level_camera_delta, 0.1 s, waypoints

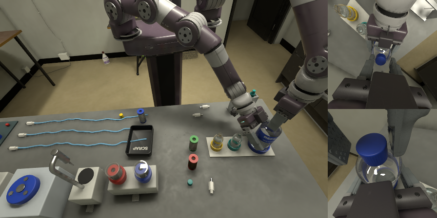R 347 534 285, 46 57 -68, -82 -2 -57, 82. L 344 428 294, -1 100 0, 83 1 56, 42. Base. Camera 596, -5 75 66, 100 7 0

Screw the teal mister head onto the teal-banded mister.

R490490520499500500500 L500480515500469500500 B500499500
